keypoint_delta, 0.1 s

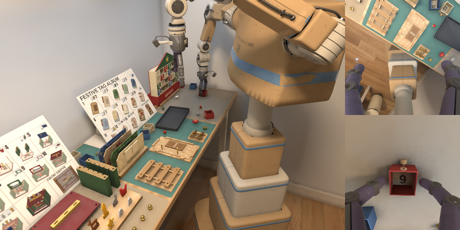R 178 646 1455, 0 100 0, -45 0 -89, 56, tips 0 -37 146, 0 36 147. L 9 299 828, 0 100 0, -14 0 99, 126, tips 0 75 146, 0 -74 147. Base. Camera 679, -2 49 87, 100 5 0

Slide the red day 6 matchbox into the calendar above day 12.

R500498500499501496503501504t500503500i500497500 L500500500500500500500500500 B500500500
